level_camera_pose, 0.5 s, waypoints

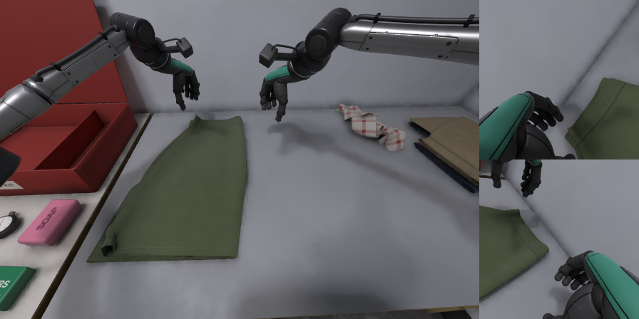R 90 258 447, -1 100 1, -40 -1 92, 50, tips 15 14 124, 21 79 126, 4 79 126, -13 80 121, -28 82 109. L -158 265 521, 1 100 0, -35 1 -94, 50, tips 15 -14 124, 21 -79 125, 4 -80 125, -13 -80 122, -28 -82 109. Base. Head 0 27. Camera 381, 0 71 70, 100 0 0
R523564362499600501460499592050t500500500i500500500m500500500r500500500l500500500 L461566380501600500465501406050t500500500i500500500m500500500r500500500l500500500 B500500500 E500500

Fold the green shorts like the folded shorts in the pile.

R523565362499600501460499592050 L468566380501600500461500408050 B509489528
